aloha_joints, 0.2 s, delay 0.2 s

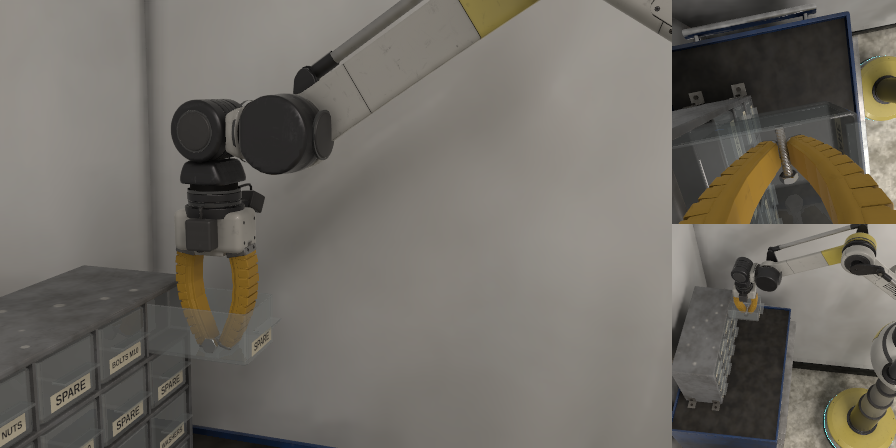R joints -37 57 124 0 91 82, 586 421 234, -1 -1 -100, -71 -71 2, 8. Torso joints 446. Camera -210 699 547, 86 -47 -19, -48 -88 2
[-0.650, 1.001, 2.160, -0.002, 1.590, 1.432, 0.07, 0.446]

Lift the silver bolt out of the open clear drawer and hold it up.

[-0.649, 0.965, 2.125, -0.002, 1.590, 1.432, 0.06, 0.446]
